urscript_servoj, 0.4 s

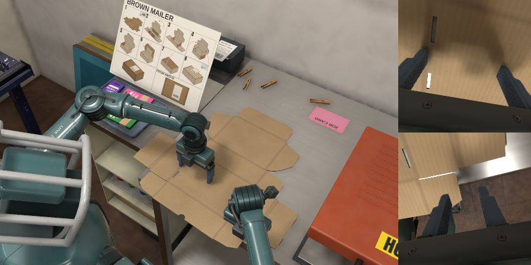R joints 119 73 -97 121 -77 98 -136, 376 -311 62, 13 1 -99, 7 -100 0, 40. L joints 108 3 -100 74 109 -86 72, 473 -49 15, 1 0 -100, 6 -100 0, 99. Torso joints 266. Base. Camera -92 -545 1041, 51 43 -75, 64 -76 0
servoj([2.0755, 1.2777, -1.6868, 2.1121, -1.3504, 1.7169, -2.3687]) # right
rq_move(163) # right
servoj([1.8847, 0.0486, -1.7461, 1.2886, 1.9108, -1.5071, 1.2616]) # left
rq_move(25) # left
set_torso([0.266])
set_base([0.000, 0.000, 0.0000])

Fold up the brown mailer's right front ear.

servoj([2.0362, 1.2769, -1.7022, 2.1094, -1.3878, 1.6790, -2.3767]) # right
servoj([1.8778, 0.1389, -1.7509, 1.3810, 1.8994, -1.4947, 1.2757]) # left
rq_move(23) # left
set_base([0.000, 0.000, 0.0003])
